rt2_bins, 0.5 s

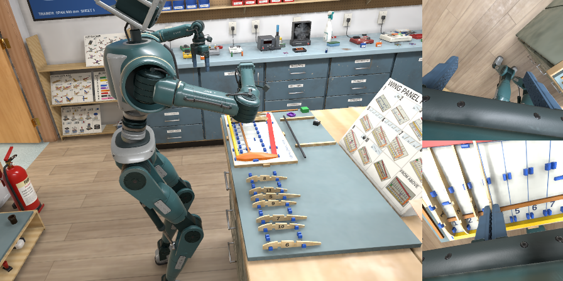R 438 -11 79, 0 0 -100, -17 -99 0, 2. L 333 446 193, 0 1 -100, 40 -92 -1, 110. Base. Camera 60 -1142 637, 16 86 -49, 97 -22 -6

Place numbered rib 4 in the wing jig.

0 128 129 124 128 128 127 255 128 128 128 128 128 128 0 128 128 128
